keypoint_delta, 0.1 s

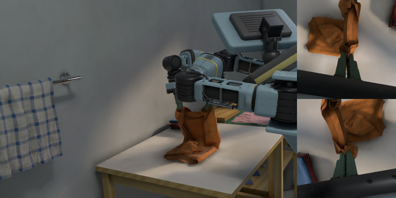R 125 334 1556, 12 99 -9, -57 -1 -82, 3. L 243 328 1480, -25 95 18, 64 2 77, 5. Base. Camera 1280, -1 18 98, 100 7 0

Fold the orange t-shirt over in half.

R501500501497501497502501504 L501500501496500497502500504 B501507499
